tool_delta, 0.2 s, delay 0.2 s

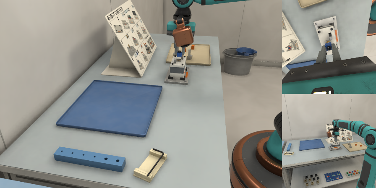R 158 378 1054, 0 100 1, 97 0 -22, 19. Camera 495, -1 48 87, 100 2 0

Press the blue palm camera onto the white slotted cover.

R500498510500500502481
